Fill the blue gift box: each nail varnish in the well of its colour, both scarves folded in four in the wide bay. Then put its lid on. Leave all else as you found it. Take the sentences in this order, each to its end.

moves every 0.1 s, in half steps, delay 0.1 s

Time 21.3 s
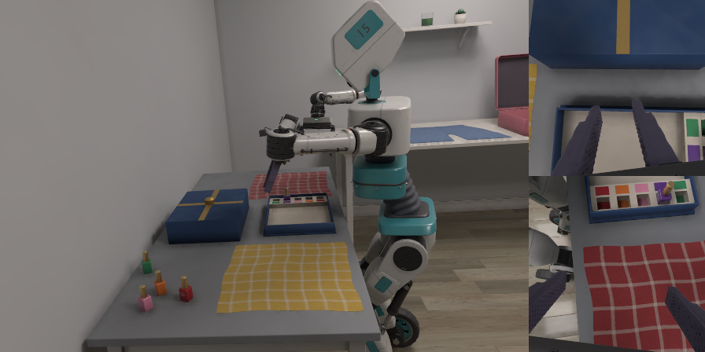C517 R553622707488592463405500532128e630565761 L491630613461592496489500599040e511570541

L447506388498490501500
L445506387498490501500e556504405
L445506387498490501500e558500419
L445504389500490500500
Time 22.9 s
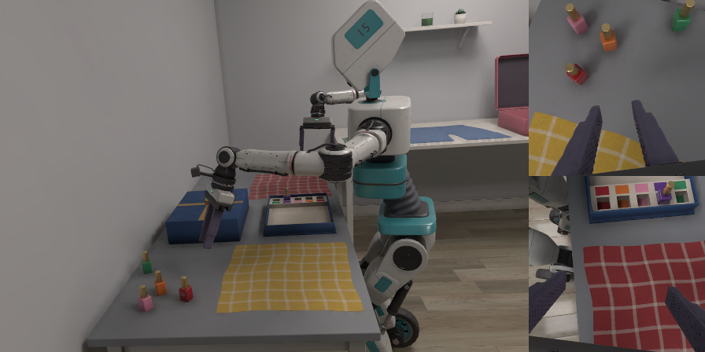C517 R553622707488592463405500532128e630565761 L445634515464592485461500592040e541575505

L452504406500490500500
L459502424499492502500
L472502446
L483502471
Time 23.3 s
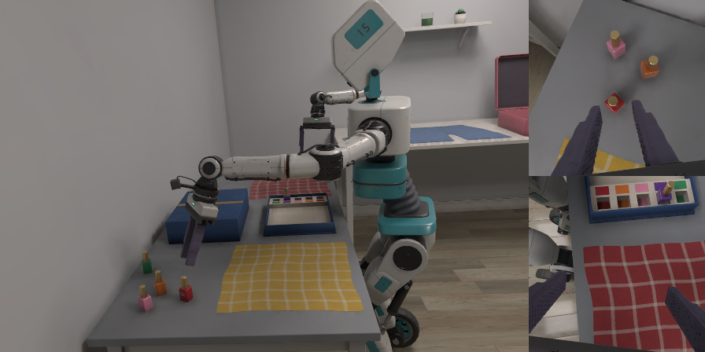C517 R553622707488592463405500532128e630565761 L437635497465592483456500590040e535575509

L493500491498498501500
hold
hold
L493524504
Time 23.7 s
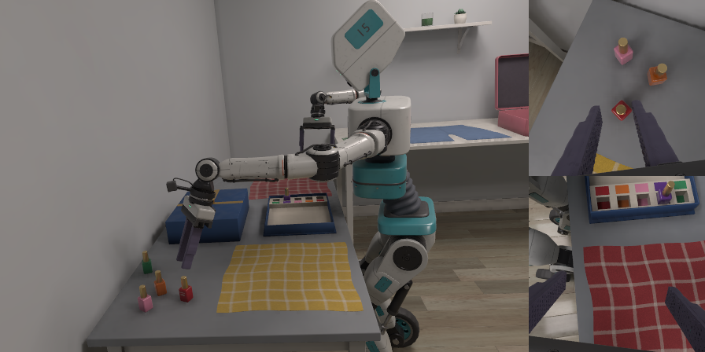C517 R553622707488592463405500532128e630565761 L436635496465592482455501589040e534575509

L487546504
L488554501
L494550500
L498544501
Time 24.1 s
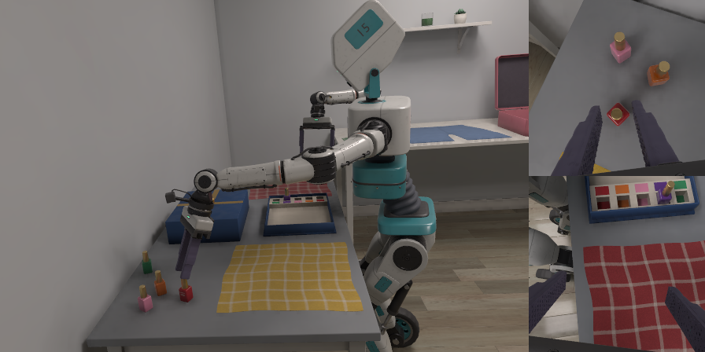C517 R553622707488592463405500532128e630565761 L434646496465592482455501589040e532578511

L500538500500500500469
L500522500
hold
hold
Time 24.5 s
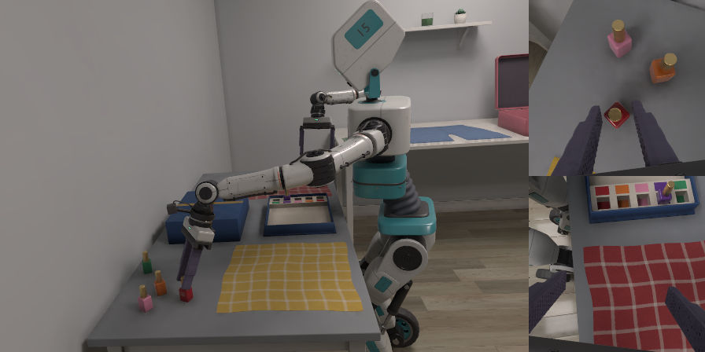C517 R553622707488592463405500532128e630565761 L434651496465592482455501589040e531580512

hold
hold
L500496500
L501472502
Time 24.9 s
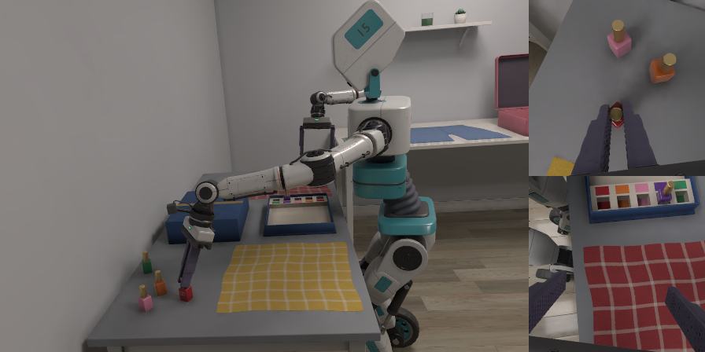C517 R553622707488592463405500532128e630565761 L434651497465592482455501589016e532580512

L502446508500504500500
L510436526500520500500
L518442547500538500500
L527462571500558500500
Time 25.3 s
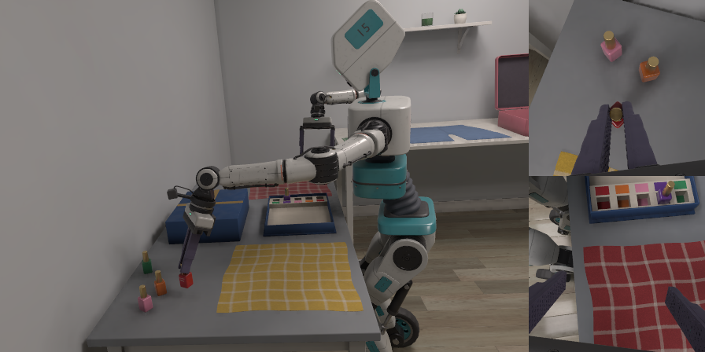C517 R553622707488592463405500532128e630565761 L436639502463592487469501595016e536577508

L535484592502574499500
L542494602502582499500
L546496608501582498500
L547498613501582498500
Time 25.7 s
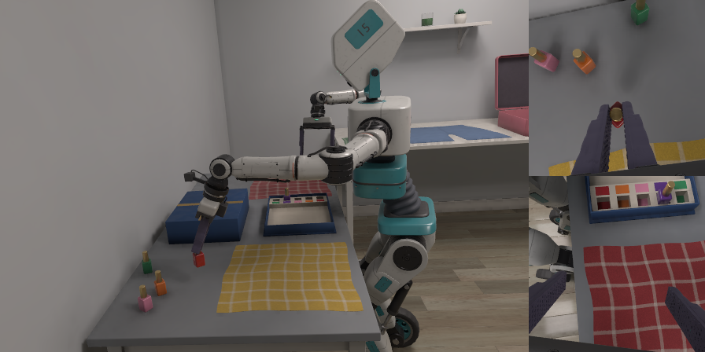C517 R553622707488592463405500532128e630565761 L444636523462592509526501597016e543576503

L550498615501582498500
Re502500499 L554498616502582499500e497494503
L557496619502584499500
L560494620502582499500
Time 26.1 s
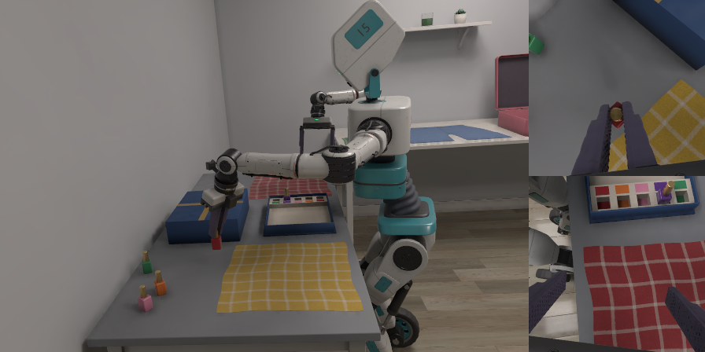C517 R553622707488592463405500532128e630565761 L455635549475592530577501563016e543576503

L563498619499580498500
L567498616499576498500
L568496614499574498500
Re500502500 L569496611502574499500e456494536
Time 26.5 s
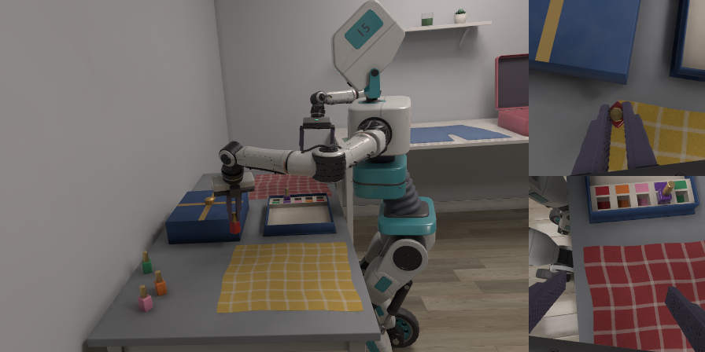C517 R553622707488592463405500532128e630565761 L469634574496592538599500511016e536576508

L573496608502572499500
L576496603499568498500
L577496603499568498500
L579496600502568499500
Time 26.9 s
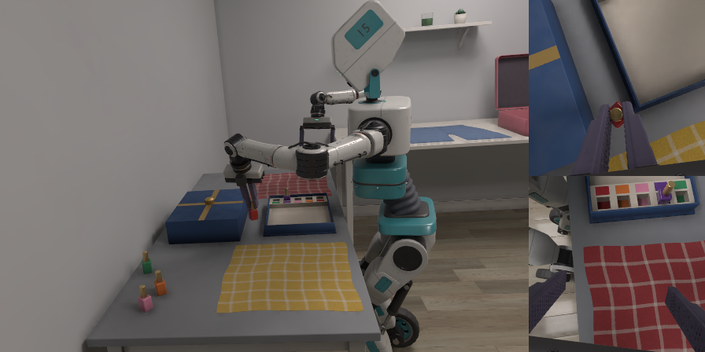C517 R553622707488592463405500532128e630565761 L485633597516592535591500458016e525575518

L582496597502566499500
L585496592500566500500e447498578
L585496592500566500500e450494585
Re502498499 L588496589501568498500e454494594
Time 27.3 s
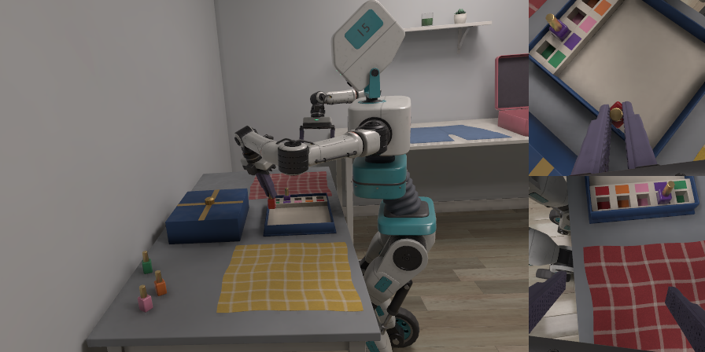C517 R553622707488592463405500532128e630564761 L506633621533592520554500416016e514575535

L591496584501568498500
L592496580500570500500
L594496579500570500500
L593496577500572500500
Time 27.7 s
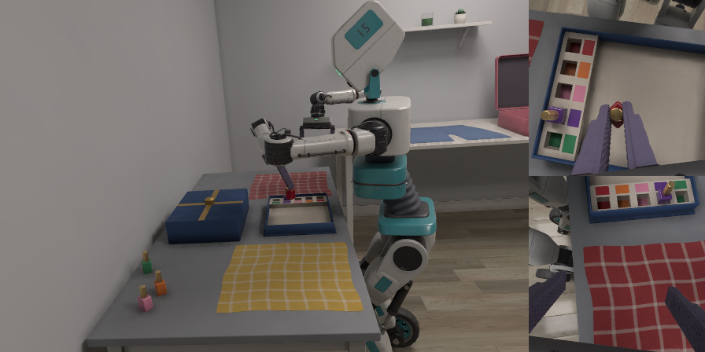C517 R553622707488592463405500531128e630564761 L523632636539592503510499400016e506575560

L592496575502574499500
L591498571502578499500e512494644
Re502504501 L588502566499578498500e528492640
L572518554500564500500
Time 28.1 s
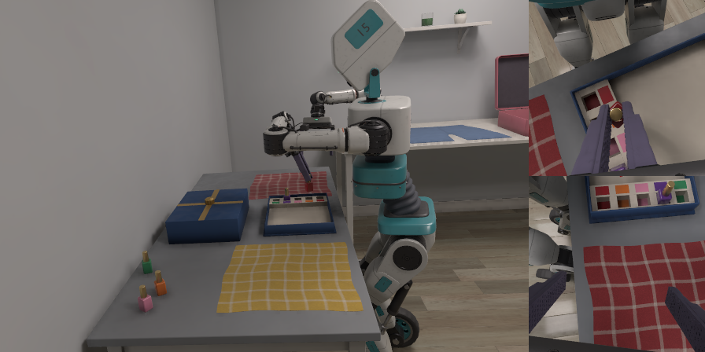C517 R553622707488592463405500531128e630564761 L543632652534592481453499412016e508574591

L553536539502548499500
L529546523502526499500
L511548509
L501530504502500499500
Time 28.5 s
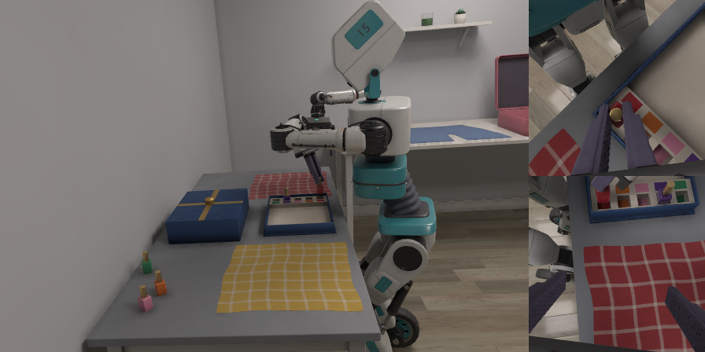C517 R553622707488592463405500532128e630565761 L550642657529592473434499425016e512578603

L500512500
hold
hold
hold
L498502499
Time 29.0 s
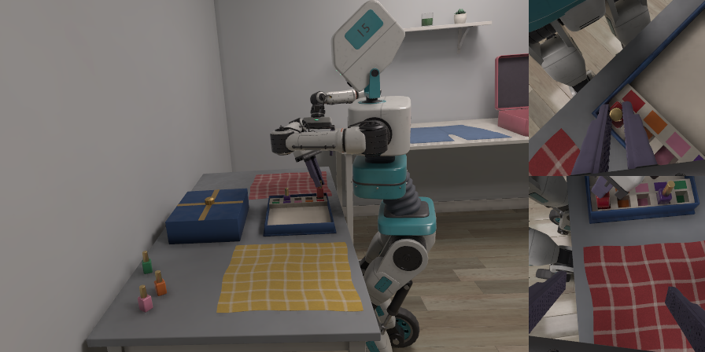C517 R553622707488592463405500532128e630565761 L550642657530592474434500425016e512579602

L498512499
L499524498
L500528500
L500526500
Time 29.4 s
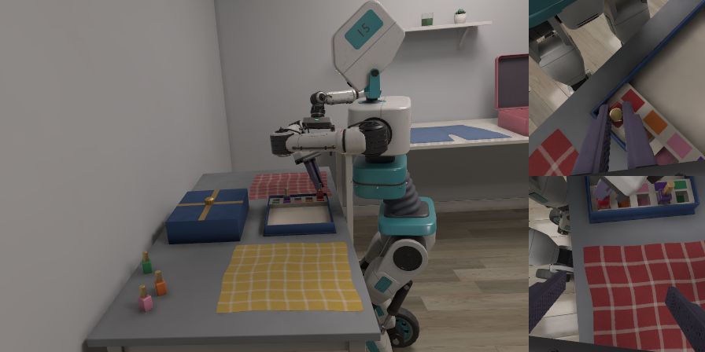C517 R553622707488592463405500532128e630565761 L550646657530592474434500424016e512581602

L500516500
hold
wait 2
L500500500500500500511
hold
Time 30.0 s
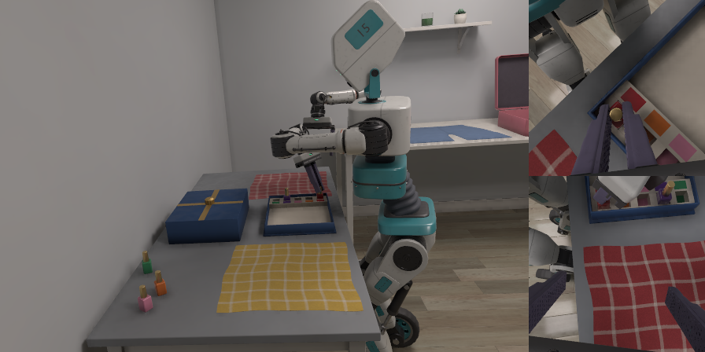C517 R553622707488592463405500532128e630565761 L550649657529592474434500424016e512582602

hold
hold
hold
hold
L500484500
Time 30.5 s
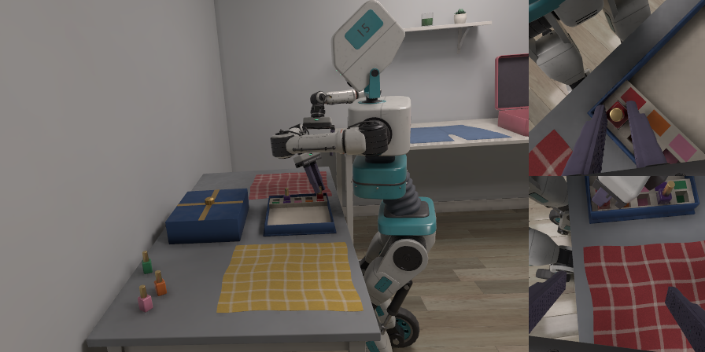C517 R553622707488592463405500532128e630565761 L550649657530592474434500424027e512582602

L500456500
L497430497
Re500500500 L493414490e495448489
L478422475500484500514e484446459
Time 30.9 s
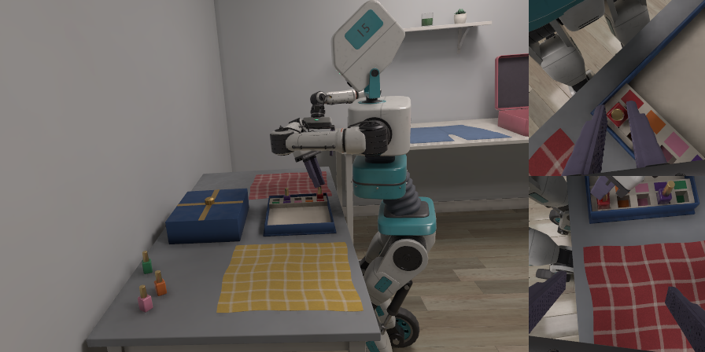C517 R553622707488592463405500532128e630565761 L550638657529592474434500424027e511575601

L460448453499454498500e470464411
L441474434499432496500
L427494419498424494500
L421502414498422494500
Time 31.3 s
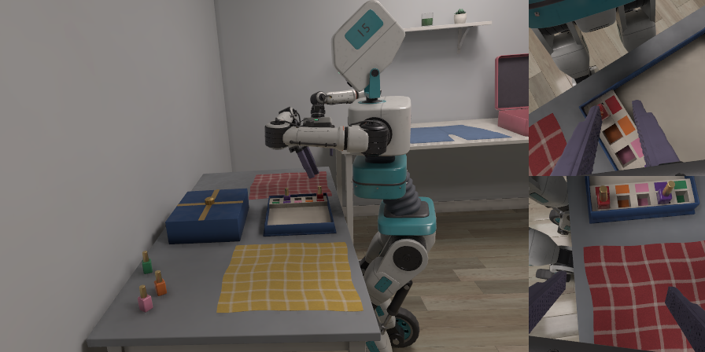C517 R553622707488592463405500532128e630565761 L540628645538592487466501406041e505571575

L419506413499420496500
L416506412499420498500
L414506410499420496500
L412506411499420496500e554502364
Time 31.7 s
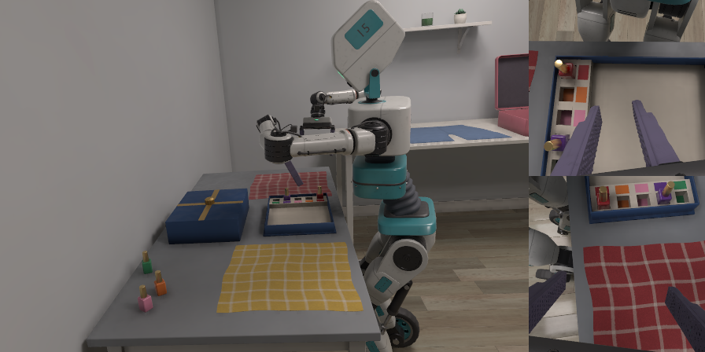C517 R553622707488592463405500532128e630565761 L522629626541590512526501403041e511574541

L412506411501420498500
L410504411502420499500
L409506410501420498500
L407506408501422498500
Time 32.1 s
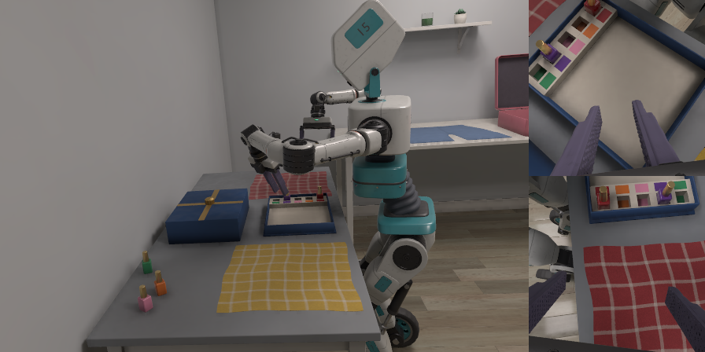C517 R553622707488592463405500532128e630564761 L503630607528589535577501436041e526575517

L407506408502422499500
L407504408502420499500
L404504405502420499500
L403506403502420501500
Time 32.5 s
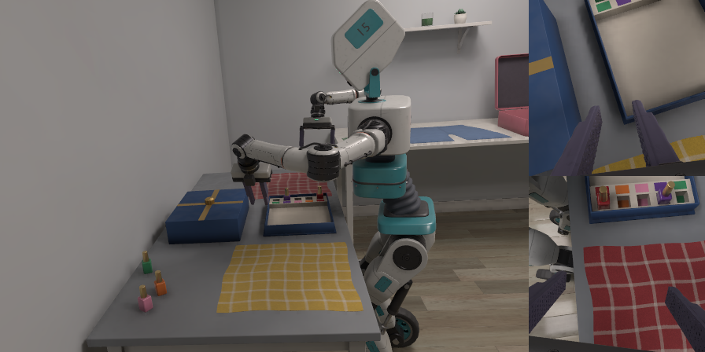C517 R553622707488592463405500532128e630564761 L483631586504588547600500491041e539575506

L405506402501420502500
L405504400501420502500
L404504399503422503500
L408506397503422503500
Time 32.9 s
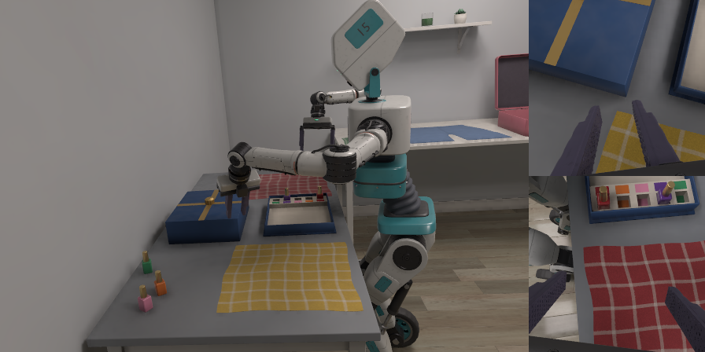C517 R553622707488592463405500532128e630564761 L460632562473587541583500555041e546576502

L408506397501424502500
L408504397501422502500
L410504397499420504500
Re499500498 L414504396499418504500e468496520
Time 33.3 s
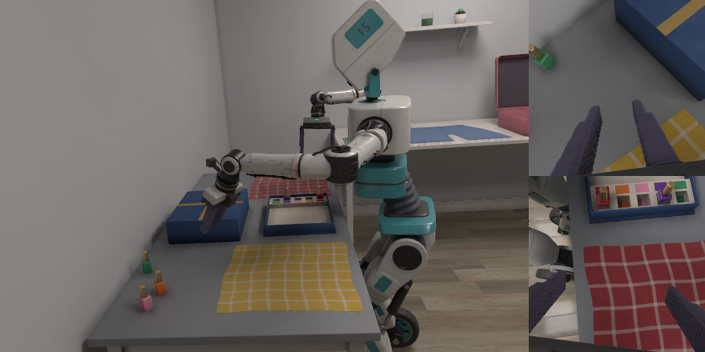C517 R553622707488592463405500532128e630564761 L442633541455586523545499589041e544576503

L413504394500418506500
L413502394497420505500
L419506399497422503500
L431504414497432505500
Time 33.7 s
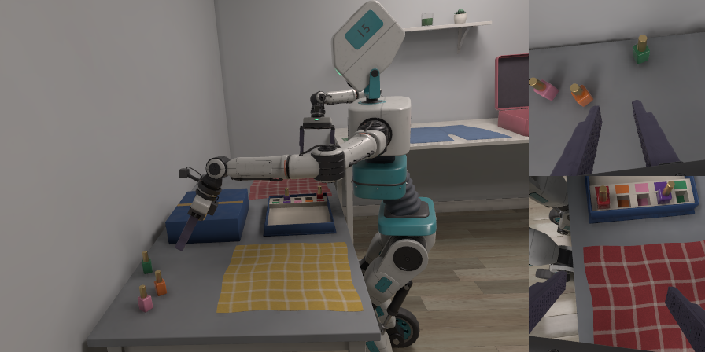C517 R553622707488592463405500532128e630564761 L424634518448585493487500599041e532576512

L450502435499450504500
L471500463499470502500
L486500487
hold
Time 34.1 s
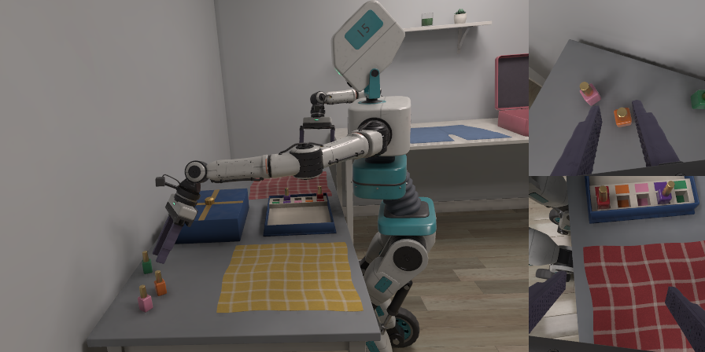C517 R553622707488592463405500532128e630564761 L415635506451584476455499590041e523576520

L499500502498500501500
hold
hold
L493524504
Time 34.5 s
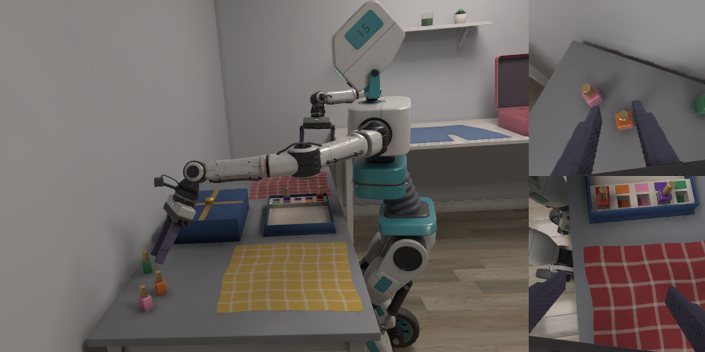C517 R553622707488592463405500532128e630564761 L415635506451584475455500589041e523576520

L487546504
L487554504
L492550502
L497546503
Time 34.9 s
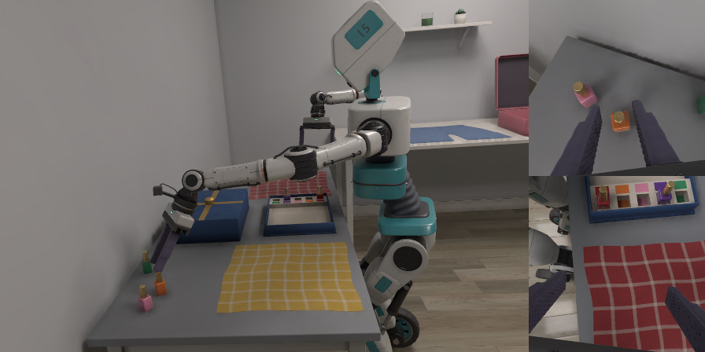C517 R552622707488592463405500532128e630564761 L413644506451584475455500589041e520580524

L500538500500500500469
L500522500
hold
hold
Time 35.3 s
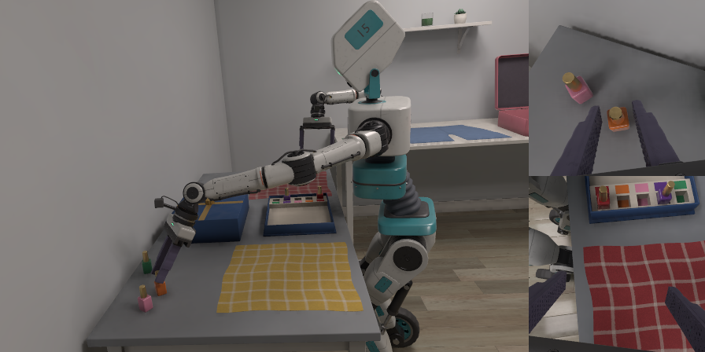C517 R553622707488592463405500532128e630564761 L413651506451584476455500589037e520582525

L500500500
hold
L500496500
L500472500500500500493
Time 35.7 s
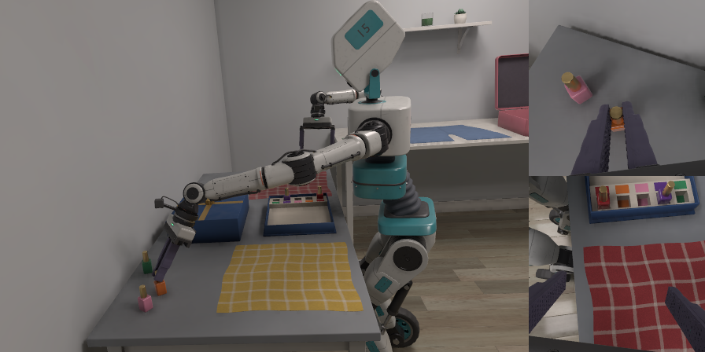C517 R553622707488592463405500532128e630564761 L413650506451584476455500589016e520582525

L500442500
L500418500
L502406501
L513406515500506500500
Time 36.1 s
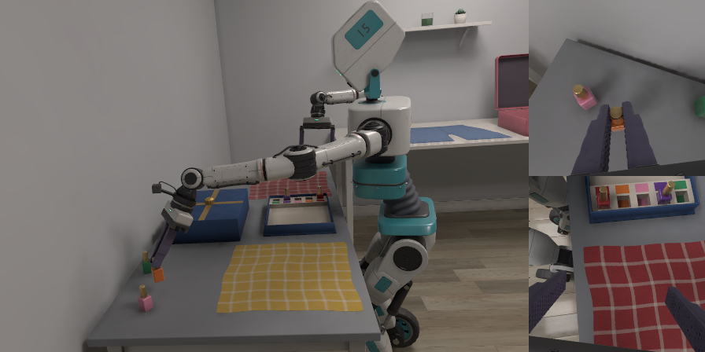C517 R553622707488592463405500532128e630564761 L413634507451584476456500590016e521576523

L526418534500512500500e526462468
L547448563500524500500
L567480587499536498500
L576496599501542498500
